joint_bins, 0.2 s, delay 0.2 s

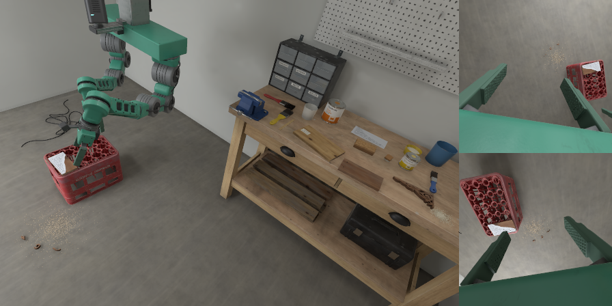R joints -39 -32 87 61 112 157 151, 328 31 748, 0 0 -100, 0 100 0, 104. L joints 22 15 85 26 72 -135 10, 580 383 938, 40 -21 -89, -47 -88 0, 104. Torso joints 74. Base. Camera 861 1244 1717, -64 -39 -67, -62 77 15

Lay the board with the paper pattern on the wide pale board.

136 124 119 137 138 116 117 255 128 128 128 128 128 128 128 255 128 128 128 128
